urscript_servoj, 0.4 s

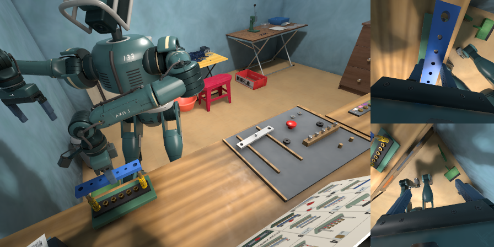R joints 128 65 -103 126 -65 99 -119, 330 -255 310, 0 0 -100, 0 -100 0, 110. L joints 98 17 -102 89 97 -80 11, 472 29 158, 1 -1 -100, -86 -51 0, 40. Torso joints 323. Base. Camera 826 359 623, -79 -13 -60, -7 99 -13
servoj([2.2333, 1.1421, -1.7951, 2.1959, -1.1284, 1.7218, -2.0856]) # right
rq_move(0) # right
servoj([1.7026, 0.3036, -1.7829, 1.5484, 1.6973, -1.3894, 0.1852]) # left
rq_move(163) # left
set_torso([0.323])
set_base([0.000, 0.000, 0.0000])

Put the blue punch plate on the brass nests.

servoj([2.2333, 1.1430, -1.7950, 2.1967, -1.1284, 1.7219, -2.0853]) # right
servoj([1.6917, 0.3094, -1.7857, 1.5584, 1.6843, -1.3739, 0.1834]) # left
rq_move(185) # left
set_base([0.000, 0.000, -0.0001])
